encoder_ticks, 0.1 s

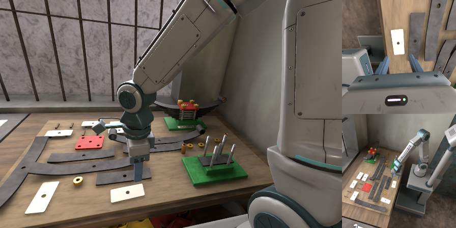R joints -11 13 33 133 -12 37 -42, 323 228 108, 0 0 -100, 100 8 0, 55. Torso joints 495. Base. Camera -32 256 462, 86 -27 -44, -25 -96 11
1923,2196,2423,3556,1909,2471,1575,55,495,0,0,2048

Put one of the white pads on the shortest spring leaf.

1851,2273,2388,3555,1831,2407,1678,55,495,0,0,2048
